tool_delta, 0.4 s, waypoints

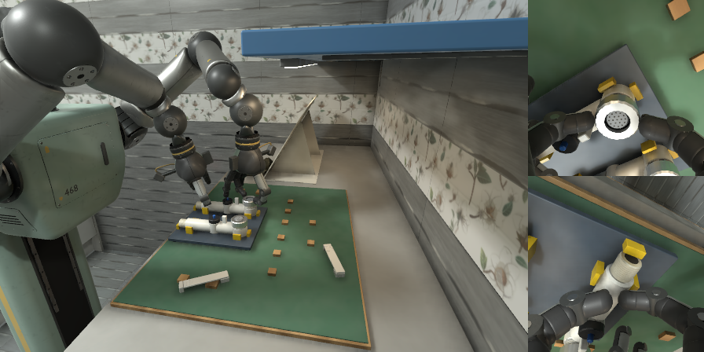R -162 348 690, 27 96 9, -32 0 95, 4, tips 0 -12 129, 23 103 129, 0 9 129, -23 103 129. L -43 333 667, 0 100 4, 67 3 -74, 35, tips 0 28 129, 23 -78 145, 0 -25 131, -23 -77 145. Base. Camera 397, -1 37 93, 100 2 0

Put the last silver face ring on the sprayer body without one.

R501500502500500500496t500504498i500495504m500494497r500496504 L499501500500499500501t500500500i500490495m500500500r500490495 B500500500
